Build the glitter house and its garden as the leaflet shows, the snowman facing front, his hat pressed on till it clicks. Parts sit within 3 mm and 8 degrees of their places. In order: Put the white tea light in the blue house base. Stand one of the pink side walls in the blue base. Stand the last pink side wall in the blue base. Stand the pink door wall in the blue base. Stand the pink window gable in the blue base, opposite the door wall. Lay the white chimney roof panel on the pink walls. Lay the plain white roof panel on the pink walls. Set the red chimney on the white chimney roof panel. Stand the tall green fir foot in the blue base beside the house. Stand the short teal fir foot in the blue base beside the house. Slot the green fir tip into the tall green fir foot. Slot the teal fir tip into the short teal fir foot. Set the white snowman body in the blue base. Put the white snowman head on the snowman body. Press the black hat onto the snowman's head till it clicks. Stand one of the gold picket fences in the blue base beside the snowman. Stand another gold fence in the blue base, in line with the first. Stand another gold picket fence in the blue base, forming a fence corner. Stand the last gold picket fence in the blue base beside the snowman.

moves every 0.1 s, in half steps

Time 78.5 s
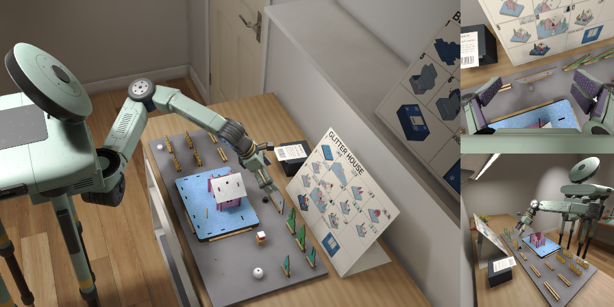C542 R540813561557582503505500400119e431764610

R532502506498464499500e552502481
R530522505500468500500
R526540506500472500500
R516546502500482500500
R506542502
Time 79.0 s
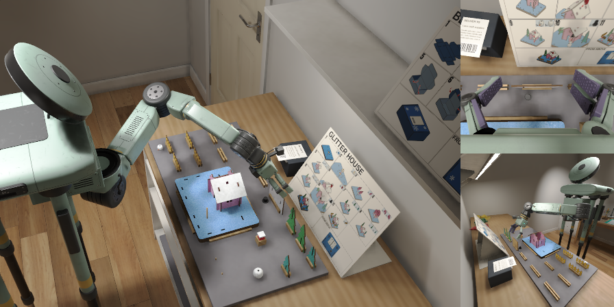C542 R548820563554582520535499406119e443766605

R500524500
hold
hold
hold
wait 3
R499516502
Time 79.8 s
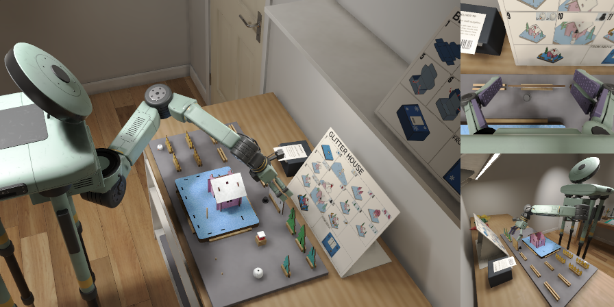C542 R548823563554582520535500406119e444767606

R499532502
R500544500
R501548498
R500552500
R500548500
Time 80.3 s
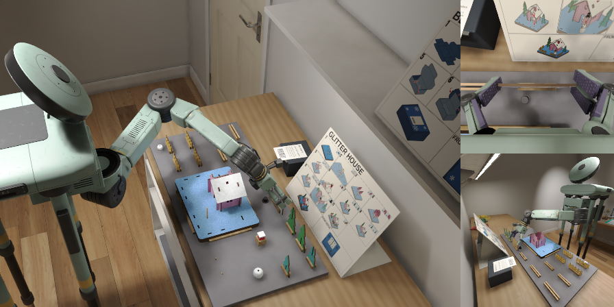C542 R548833563554582520535500406119e445773607

R498538499
R498526499500500500480
R500514500
hold
R500502500
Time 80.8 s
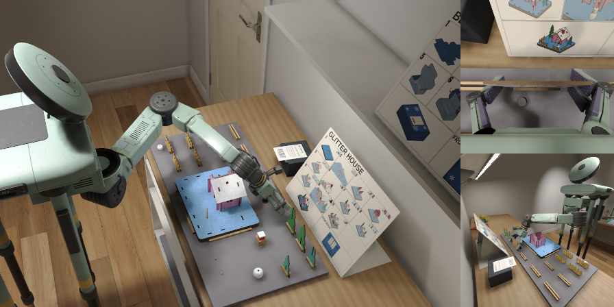C542 R548840563554582520535500406109e446776607

hold
hold
hold
hold
R500486500
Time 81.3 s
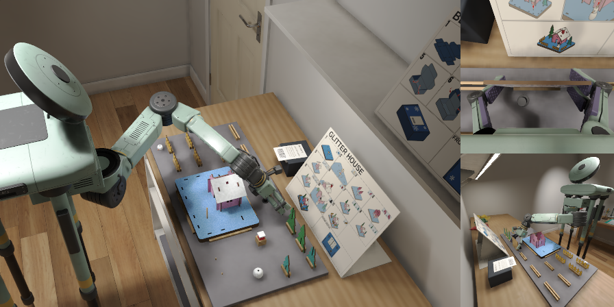C542 R548840563554582520535500406109e446776607

R500466500
R500442500
R500430500
R500436500
R500450500
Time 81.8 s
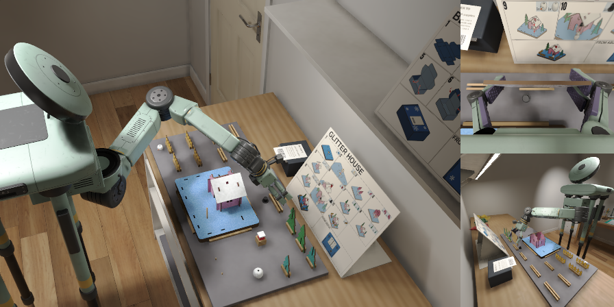C542 R548826563554582520535500406109e444769606

R502476501
R502494501
hold
hold
R498480499
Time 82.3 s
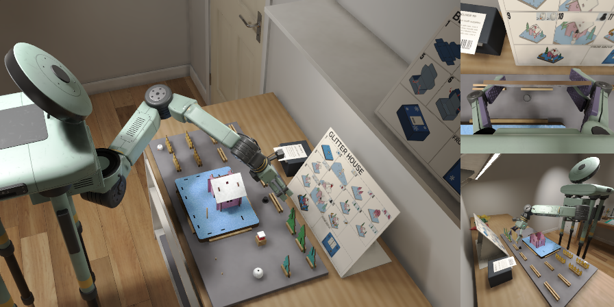C542 R548823563554582520535500406109e444768606

R497456501500502500500
R490432503499508504500
R481424505496516509500
R472444506496524516500
R467470507495530518500
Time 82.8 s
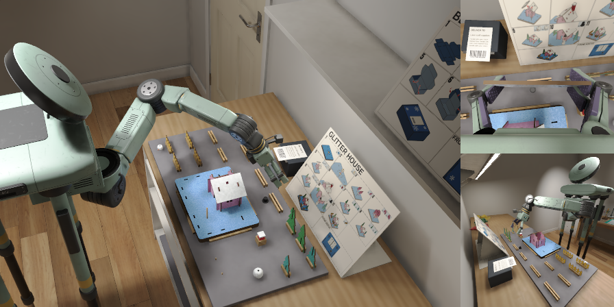C542 R543807564549586511522500402109e439762606

R466490506495532519500
R462496509497532520500
R462500509498530521500
R464500510501530520500
R462500509503532520500
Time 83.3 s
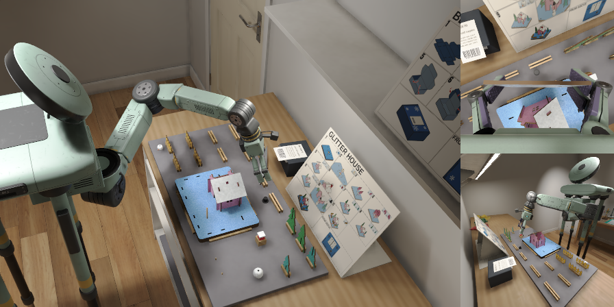C542 R534806566536593498495499400109e434765609

R462500509503532520500
R462500509503532520500
R462500509505530521500
R462498509507530520500
R464498510507530520500
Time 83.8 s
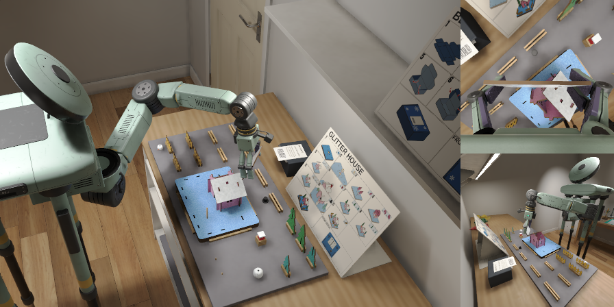C542 R524806568517598494466500406109e434766609

R464498510508532518500
R464498510508532518500
R462498511511532517500
R462498511512530518500
R464500510512530518500
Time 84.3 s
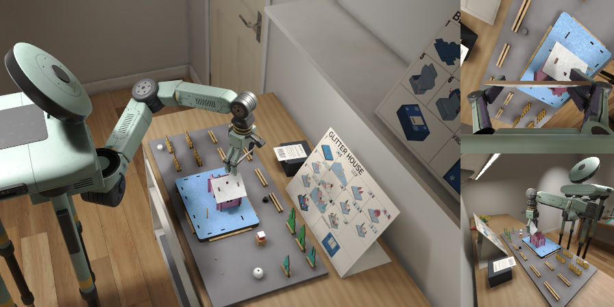C542 R513805571498600501438500422109e434764609

R464500510513532516500
R463498512514532514500
R463496512514530514500
R464496510515530512500
R463500512517532513500
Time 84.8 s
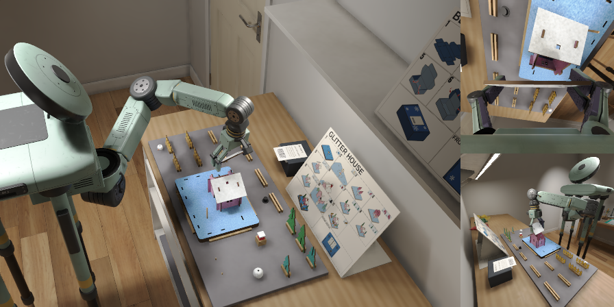C542 R504805574489598514419500441109e433761608

R463508512517532511500
R466522510515530510500
R473552509514524508500
R481576505511516504500e491510507
R491568501506508502500e494492498
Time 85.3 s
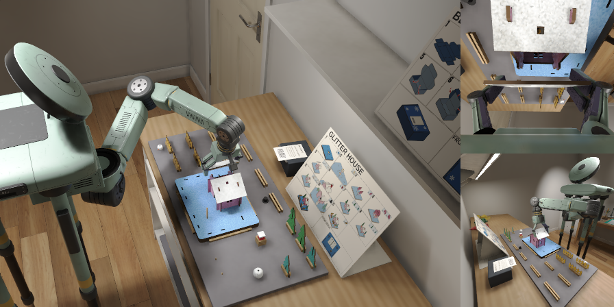C542 R496817577487594532407500463109e430761609

R498546495e499492497
R501522496
hold
R500500500
hold
hold
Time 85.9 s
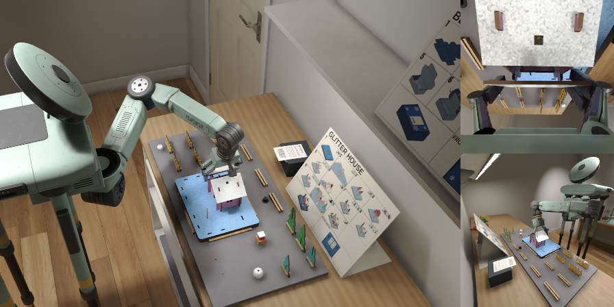C542 R496821576488594532407500464109e430761609

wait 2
R501502498
R500506496
R500510494
R502510494
R503510493
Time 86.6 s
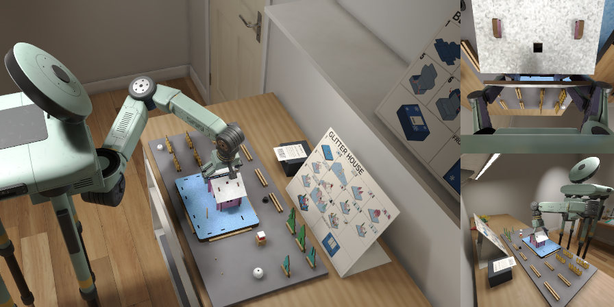C542 R496823575487594532407500463109e431761609

R503508493
R501506496
hold
R500500500
hold
R500500500500500500510
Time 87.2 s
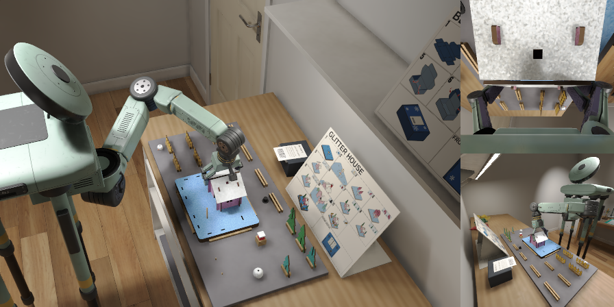C542 R497824574487594532407500464109e432762609

hold
hold
hold
hold
hold
R497486507
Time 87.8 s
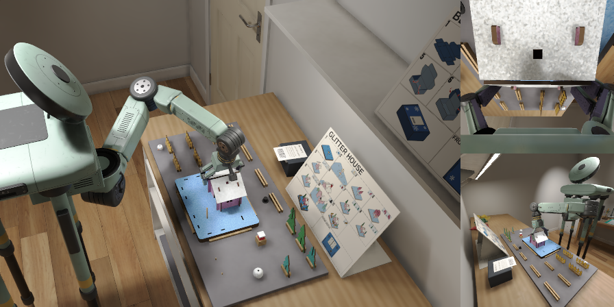C542 R497824574487594532407500464119e432762609

R494472517
R491462522
R494458517
R507450492496500499500
R524450464494500498460
